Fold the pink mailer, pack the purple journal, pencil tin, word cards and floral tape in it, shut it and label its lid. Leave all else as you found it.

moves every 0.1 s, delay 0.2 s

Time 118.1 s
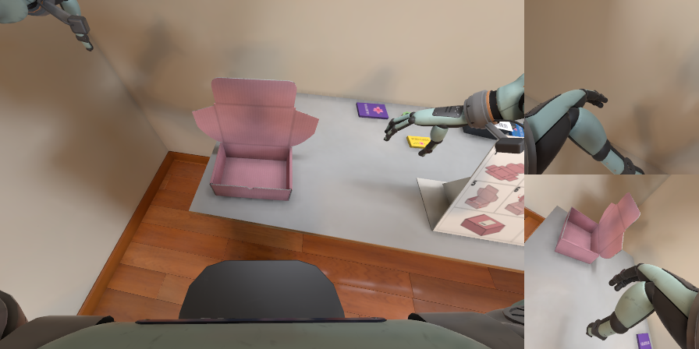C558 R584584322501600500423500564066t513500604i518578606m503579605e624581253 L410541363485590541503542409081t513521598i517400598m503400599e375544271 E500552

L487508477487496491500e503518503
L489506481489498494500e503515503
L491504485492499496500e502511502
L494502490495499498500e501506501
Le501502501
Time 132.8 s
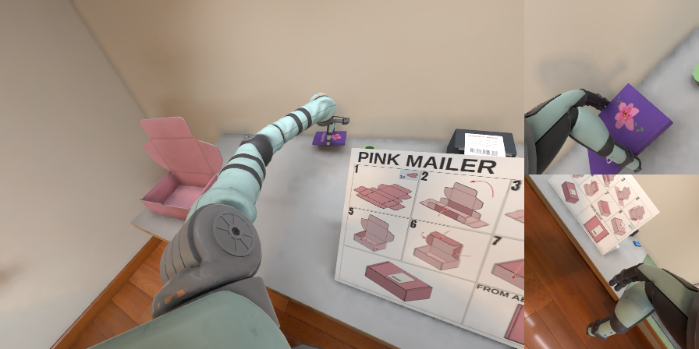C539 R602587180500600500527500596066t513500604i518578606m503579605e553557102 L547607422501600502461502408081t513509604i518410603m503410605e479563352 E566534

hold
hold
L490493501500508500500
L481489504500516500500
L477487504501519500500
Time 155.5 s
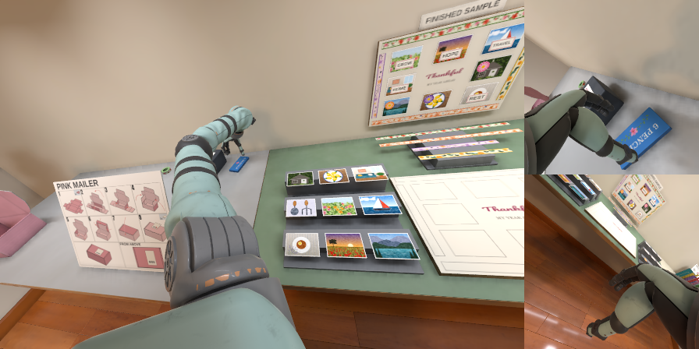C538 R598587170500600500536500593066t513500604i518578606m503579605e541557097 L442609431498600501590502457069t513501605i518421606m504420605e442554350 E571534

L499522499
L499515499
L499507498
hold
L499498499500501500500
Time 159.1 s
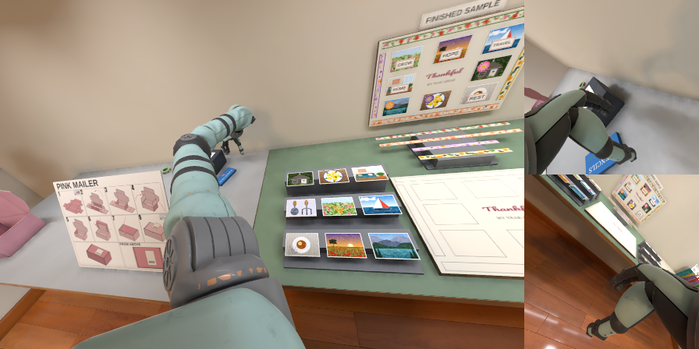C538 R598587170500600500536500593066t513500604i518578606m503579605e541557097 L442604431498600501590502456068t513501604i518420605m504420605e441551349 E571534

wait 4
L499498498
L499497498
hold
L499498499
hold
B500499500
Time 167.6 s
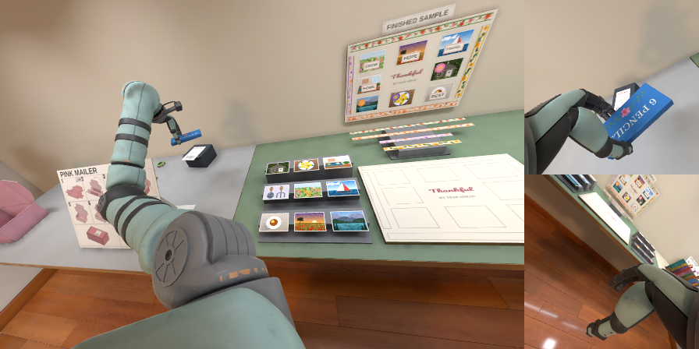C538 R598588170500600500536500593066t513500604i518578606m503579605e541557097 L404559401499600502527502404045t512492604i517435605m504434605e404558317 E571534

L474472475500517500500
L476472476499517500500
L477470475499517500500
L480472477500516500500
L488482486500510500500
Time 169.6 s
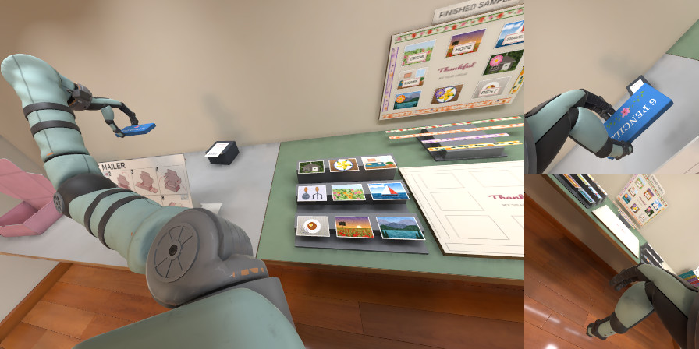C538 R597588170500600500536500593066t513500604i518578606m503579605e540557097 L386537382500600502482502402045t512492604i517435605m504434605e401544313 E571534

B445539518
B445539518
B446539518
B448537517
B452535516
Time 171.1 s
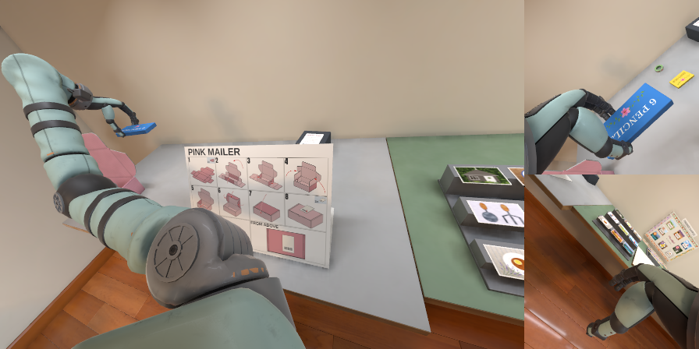C538 R598588170500600500536500593066t513500604i518578606m503579605e541557098 L386537383500600502482502402045t512492604i517435605m504434605e401544314 E571534

B476525509
B471532511
B467537514
B462541516
B459545517
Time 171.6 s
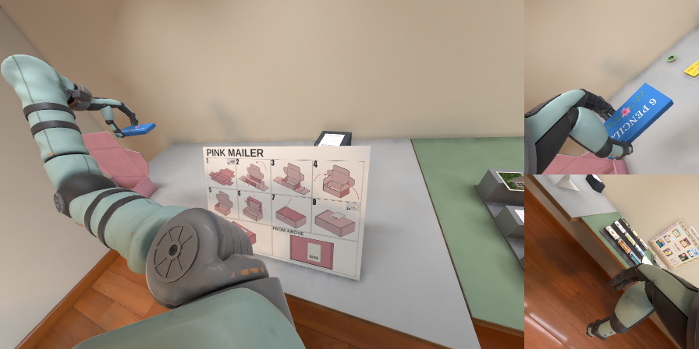C538 R597587170500600500536500593066t513500604i518578606m503579605e541557097 L386537383501600502482502402045t512492604i517435605m504434605e402544313 E571534

B456548518
B455550518
B454550519
B454549519
B456548518
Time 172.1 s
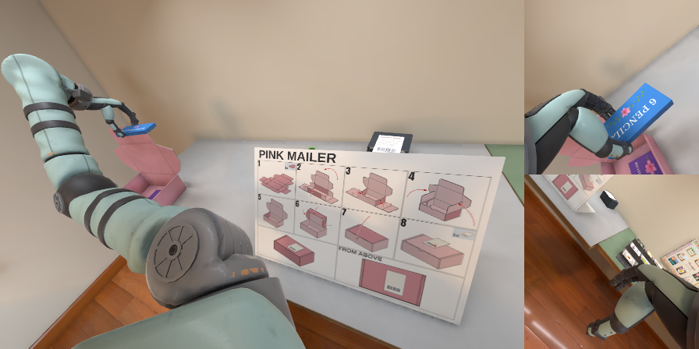C538 R598587170500600500536500593066t513500604i518578606m503579605e541557097 L386537382501600502482502402045t512492604i517435605m504434605e402544313 E571534

B459545517
B462541516
B466537514
B471532512
B476526509
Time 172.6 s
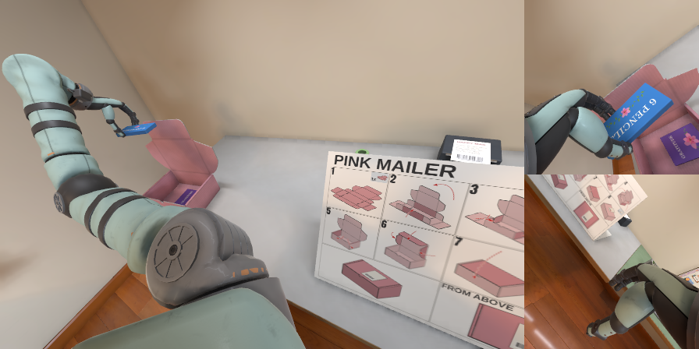C538 R598587170500600500536500593066t513500604i518578606m503579605e542557097 L386538382501600502482502402045t512492604i517435605m504434605e402544313 E572534

B482520507
B489513505
hold
hold
hold
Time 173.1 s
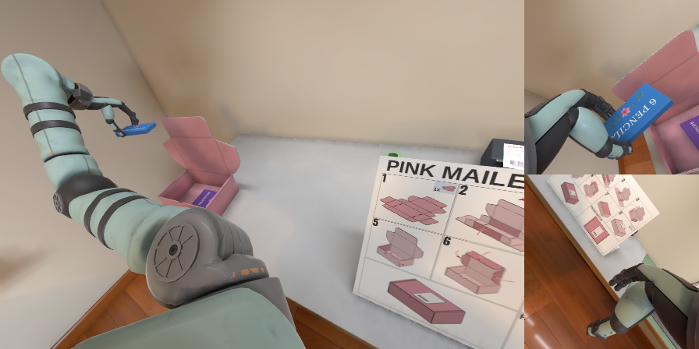C538 R598587169500600500536500593066t513500604i518578606m503579605e542558096 L386538382501600502482502402045t512492604i517435605m504434605e403544312 E572534

hold
hold
hold
hold
hold
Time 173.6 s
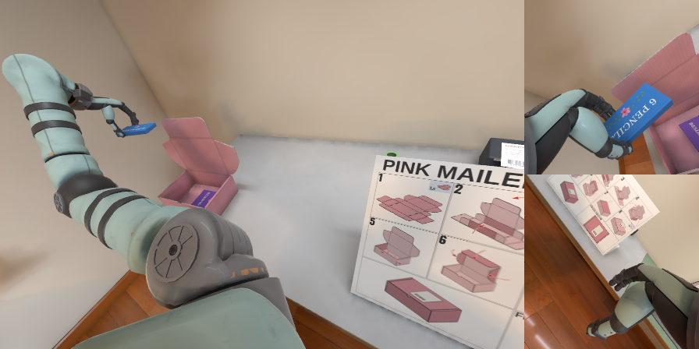C538 R598587170500600500536500593066t513500604i518578606m503579605e541557097 L386537383501600502482502402045t512492604i517435605m504434605e402544313 E571534

hold
L507517498500503500500
L514536497500506500500
L516543497500507500500e498544494
L517542496500507500500e502544496
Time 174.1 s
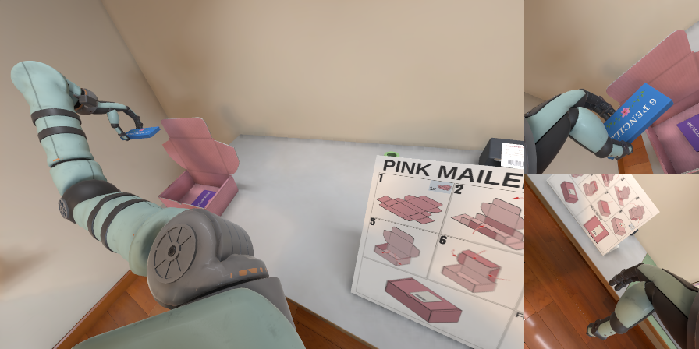C538 R598588170500600500536500593066t513500604i518578606m503579605e541557097 L389545382500600502478502403045t512492604i517435605m504434605e400552312 E571534

L518542496500507499500e505543496
L518542496500508499500e507541495
L517542496500508499500e510540495
L517542497500507500500e512538496
L518542497499506500500e514537495
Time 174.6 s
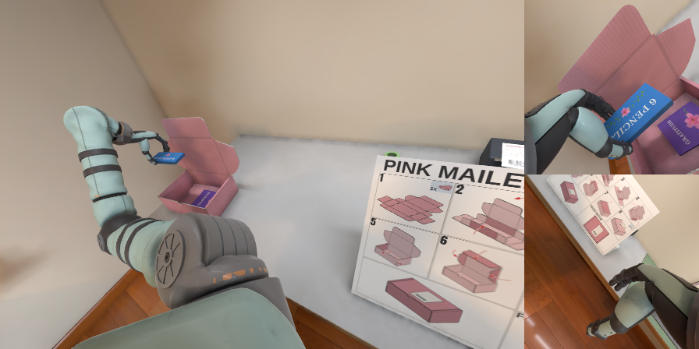C538 R598587170500600500536500593066t513500604i518578606m503579605e541557097 L399569380501600503465503406045t512492604i517435605m504434605e404576309 E571534

L520541497499505499500t502478497i500514497m500507499e517537495
L522539497500503499500e519536495
L521535497500502500500e520532495
L513521498
hold
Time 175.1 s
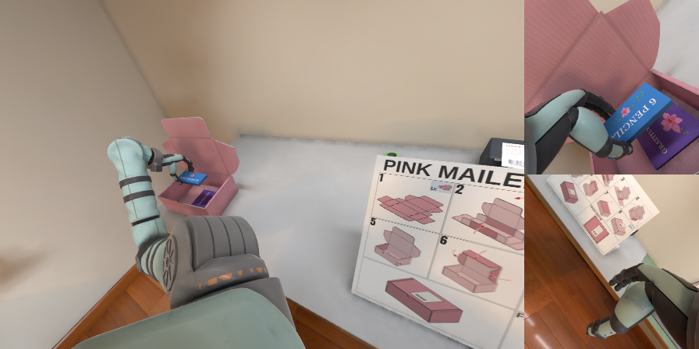C538 R598588170500600500536500593066t513500604i518578606m503579605e541557097 L410592379500600502458502409045t512492604i518435605m504434605e414596306 E571534

hold
hold
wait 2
L499499501
hold
hold
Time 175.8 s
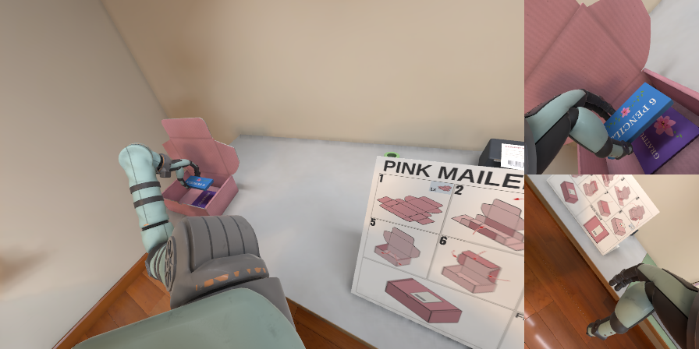C538 R598588170500600500536500593066t513500604i518578606m503579605e541557097 L412594379501600502457502410045t512492604i518435605m504434605e415598306 E571534

hold
L500512500
L500526502
L500531503e520521502
L500530503e521520502
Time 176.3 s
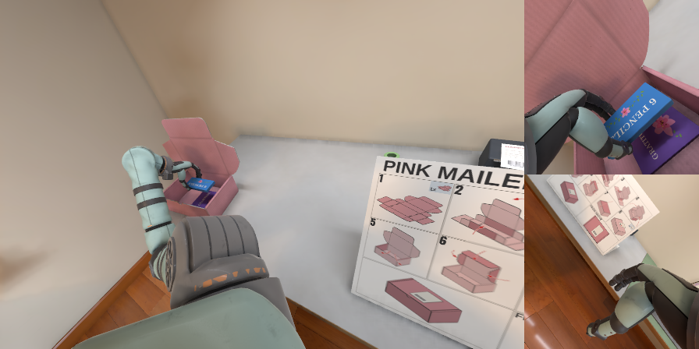C538 R598588170500600500536500593066t513500604i518578606m503579605e541557097 L412600380501600502457502410045t512492604i518435605m504434605e418602306 E571534

L501527502e519517501
L501524501e516514500
L500518500e512510500
L499512500t501483498i500511498m500505499
L499505500t500494500i500504500m500502500
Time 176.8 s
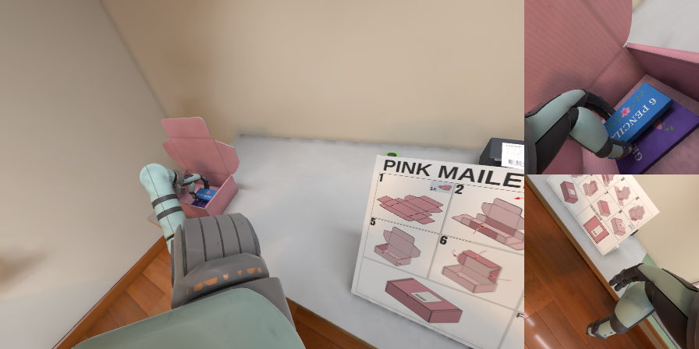C538 R598587170500600500536500593066t513500604i518578606m503579605e541557097 L412614381501600502457502410045t512492604i518435605m504434605e427610307 E571534

Lt500501500i500499500m500499500
Lt500501500i500499500
Lt500501500i500498500m500498500
L499499499t500502500i500498500m500497500
Lt500505500i500493500m500493500
Lt500507500i500490500m500490500
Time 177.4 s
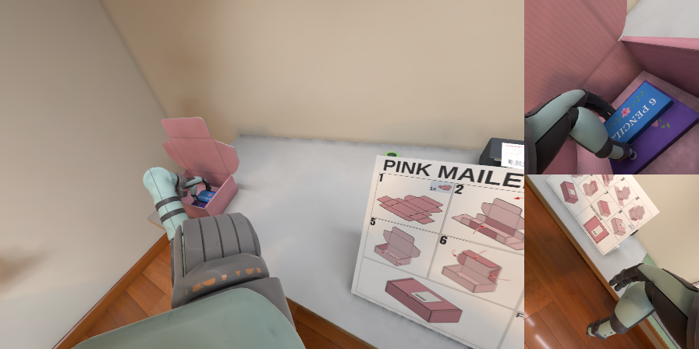C538 R598587170500600500536500593066t513500604i518578606m503579605e541557097 L412616381501600502457502410050t512494605i518432605m504432605e428611306 E571534

Lt500504500
hold
hold
hold
L500483499
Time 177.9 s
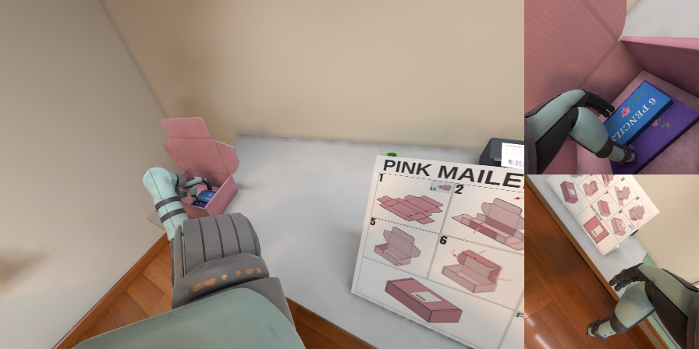C538 R598587170500600500536500593066t513500604i518578606m503579605e541557097 L412616381501600502457502410065t512500605i518422605m503422605e428611306 E571534

L500467498
L501459495e477480500
L505457491500502499500t501503500i500496500m500497500e477478499
L516465484500505499500t501504500i500495500m500495500
L527475478500508500500m500496500
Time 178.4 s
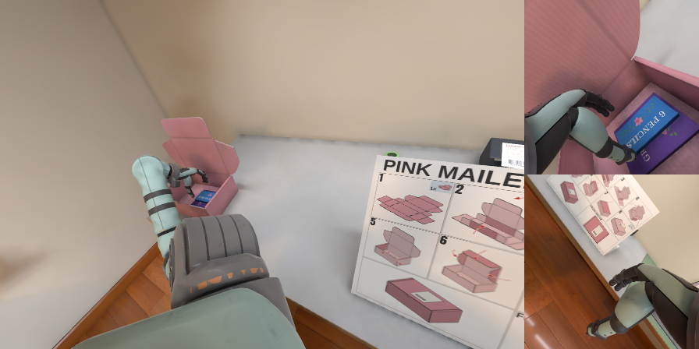C538 R598587170500600500536500593066t513500604i518578606m503579605e541557097 L414600379501600502456502410067t512500605i518421605m503421605e419603306 E571534

L535481474500510500500
L539484474500511499500e489494485
L542485477499512499500e492493493
L544485480499512499500
L545484483500511498500
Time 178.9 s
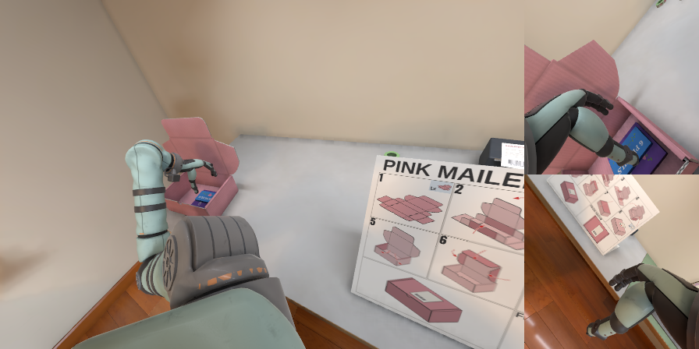C538 R598587170500600500536500593066t513500604i518578606m503579605e541557097 L433589366500600502441502419074t513504605i518417605m503418605e411598299 E571534

L546484486500511498500e495488510
L547485490499510499500e499488520
L548486494499509499500
L549487497500509499500
L549488499500508499500e510487534
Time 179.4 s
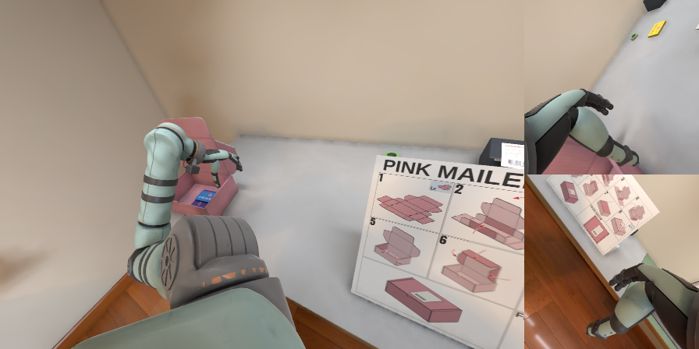C538 R598587170500600500536500593066t513500604i518578606m503579605e541557097 L459581359500600501427501432074t513504605i518417605m503418605e409590306 E571534

L550489501500507498500e516489537
L550491503500506498500e520489538
L550494505501505499500e523489537
L551496507501504499500e526491536
L550499507501503499500e529492533
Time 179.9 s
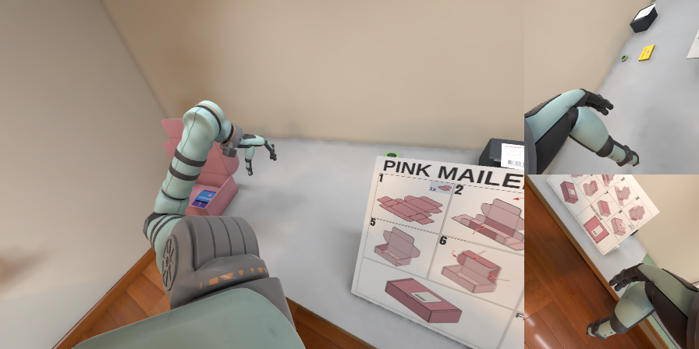C538 R598588170500600500536500593066t513500604i518578606m503579605e541557097 L486577360501600501419501442074t513504605i518417605m503418605e417582325 E571534

L550503508e530493530
L550505508e531495527
L549508508500499498500e533495524
L549511507500498498500e532495521
L548514506501496499500e531495519
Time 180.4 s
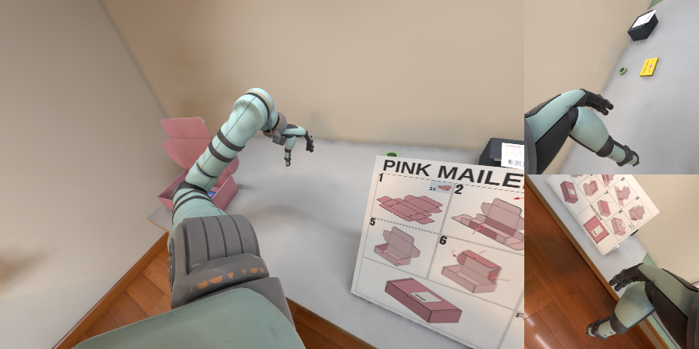C538 R598587170500600500536500593066t513500604i518578606m503579605e541557097 L514580364501600500418501443074t513504605i518417605m503418605e433577341 E571534

L547516504501495499500
L547518502501494498500
L546520501501492498500e535491514
L546520499501491498500e539492513
L546519496501489499500e544496511
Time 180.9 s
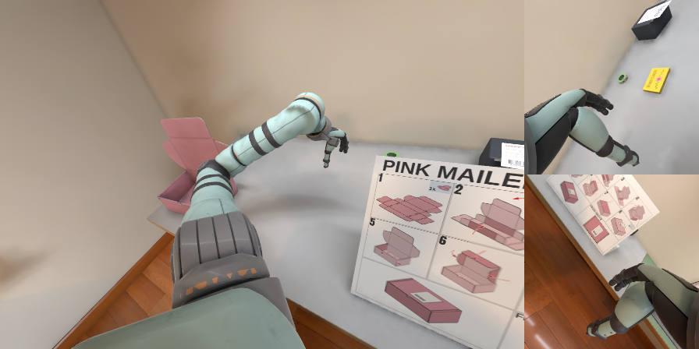C538 R597587170500600500536500593066t513500604i518578606m503579605e540557097 L540591366500600501424501435074t513504605i518417605m503418605e451571351 E571534

L546518495501488499500e550504507
L547516493501487498500e554513502
L548514491501486498500e559520496
L549510489501485499500e562521490
L546507488501486499500
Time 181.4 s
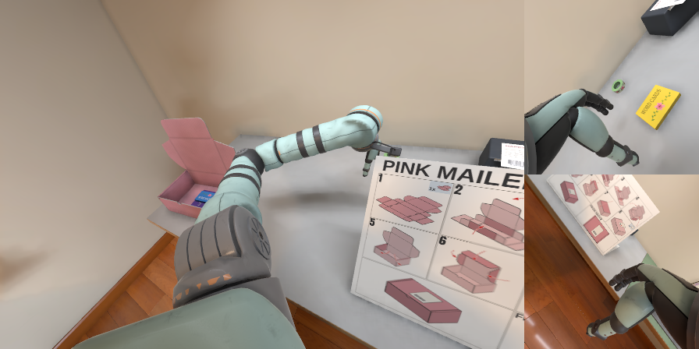C538 R597587170500600500536500593066t513500604i518578606m503579605e540557097 L565602363500600501442501419074t513504605i518417605m503418605e478574353 E571534

L529502491501491498500
L511498496
L501497499500500499500
hold
hold
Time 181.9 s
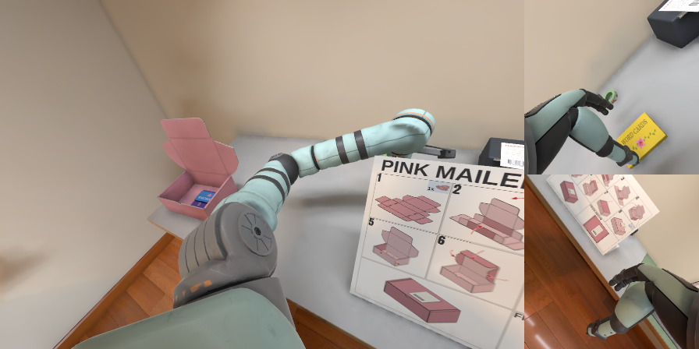C538 R597588170500600500536500593066t513500604i518578606m503579605e540557097 L578604359501600502454502411074t513504605i518417605m503418605e494579350 E571534

hold
hold
L498512499
L497525499500499500500
L498528499
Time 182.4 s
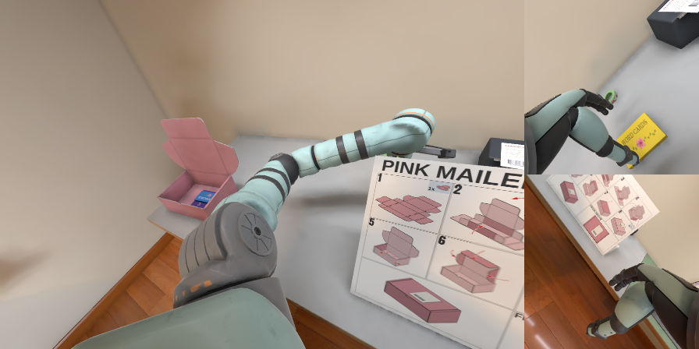C538 R597588170500600500536500593066t513500604i518578606m503579605e540557097 L578607359501600502453502412074t513504605i518417605m503418605e493580349 E571534

L499526499500499500500
L499521499
L499515500
L499507500
hold
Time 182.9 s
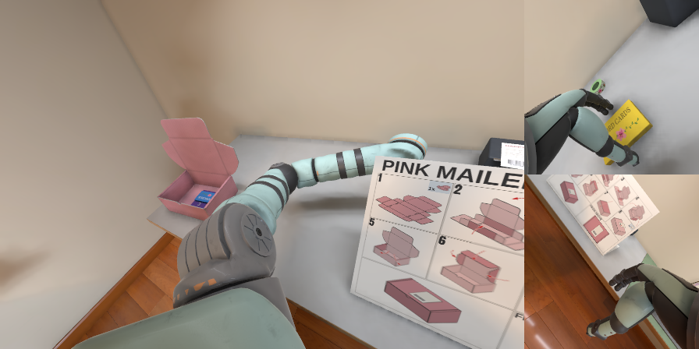C538 R597588170500600500536500593066t513500604i518578606m503579605e540557097 L577620359501600502455502411074t513504605i518417605m503418605e492585347 E571534

hold
Lt500497500i500503500m500502500
Lt500492500i500508500m500508500
Lt500488500i500512500m500512500
Lt500488500i500512500m500512500
Li500505500m500507500
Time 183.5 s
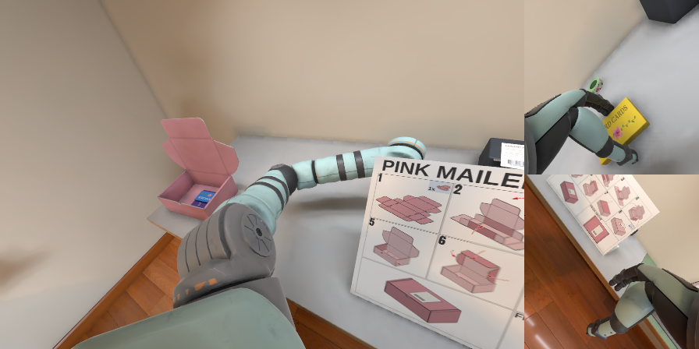C538 R597588170500600500536500593066t513500604i518578606m503579605e540557097 L577620359501600502455502411061t513498605i518425605m504424606e492586347 E571534

Lt500494500i500503500m500501500
Lt500488499i499506499m500502499
Lt500484499i499509499m500503499
Lm500504499
Lt501483498i500510499m500506499
L499498500
L499492500
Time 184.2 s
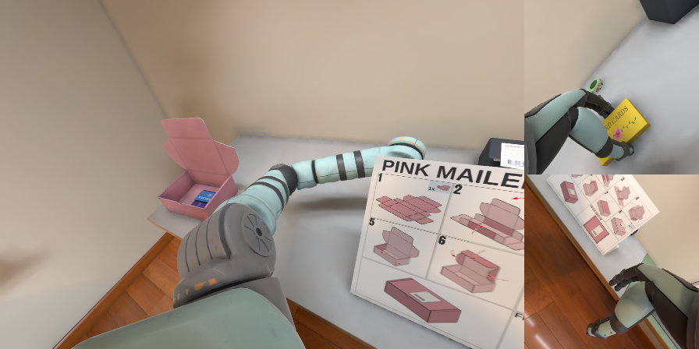C538 R597588170500600500536500593066t513500604i518578606m503579605e540557097 L577620359501600502455502411050t513493604i518430605m503430605e492586347 E571534

L499484500i500511499
L499477500
L499472500
L499470500
L499471499
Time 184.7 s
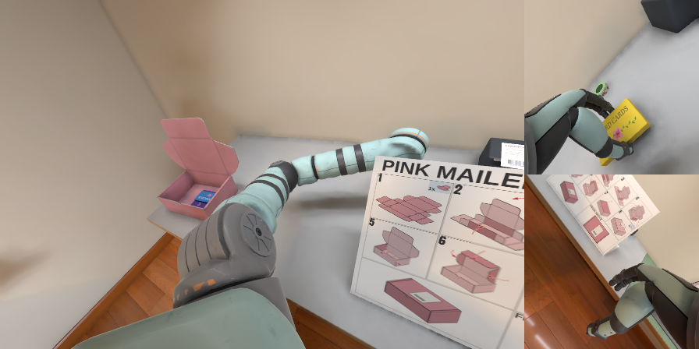C538 R597588170500600500536500593066t513500604i518578606m503579605e540557097 L577612359501600502455502411050t513493604i518430605m503430605e493582348 E571534

L499481499
hold
hold
hold
hold
L477496503500503500500
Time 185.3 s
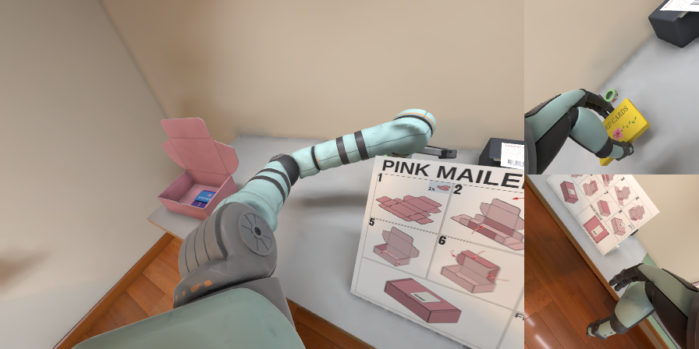C538 R597588170500600500536500593066t513500604i518578606m503579605e540557097 L577604359501600502455502411050t513493604i518430605m503430605e494579349 E571534

L456494506500507500500
L448493507500508500500
L447493507500508500500
L448493506500508500500
L449494503500509501500e444487495
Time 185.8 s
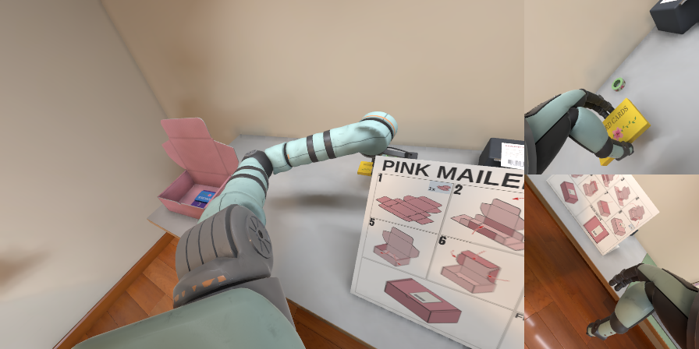C538 R597587170500600500536500593066t513500604i518578606m503579605e540557097 L557602362502600502445503416050t513493604i518430605m503430605e471572354 E571534

L450495502500509501500e446502488
L449495503500509500500e448515481
L448495503500509501500
L447496503500509501500
L447496501500509501500
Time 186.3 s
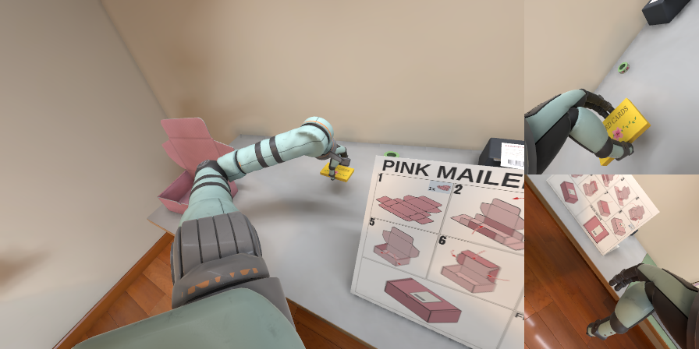C538 R597587170500600500536500593066t513500604i518578606m503579605e540557097 L530600364502600502432503427050t513493604i518430605m503430605e440574346 E571534

L447496500500508501500
L447496499500508501500e464517463
L447496498500508501500
L448496496500507501500
L448495494500506500500
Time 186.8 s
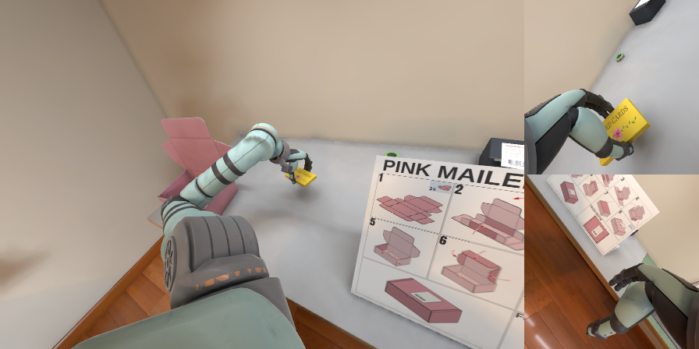C538 R598587170500600500536500593066t513500604i518578606m503579605e541557097 L499598363502600501420502440050t513493604i518430605m503430605e419584326 E571534

L448494493500505500500e476504460
L448493493e479500462
L449491493500500501500e480496463
L449490494500498501500e482494464
L448489496500495501500e485493466
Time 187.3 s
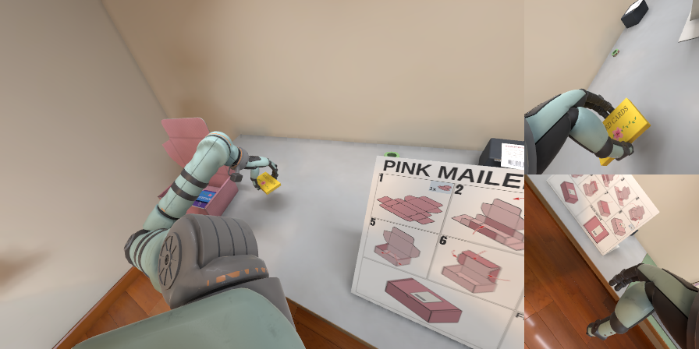C538 R598588170500600500536500593066t513500604i518578606m503579605e541557097 L475595360503600502417503444050t513493604i518430605m503430605e406585305 E571534

L448489499500493501500e487491469
L449490503499490500500e490491474
L449491506499488500500e493493479
L449494511500487501500
L450497515500486501500
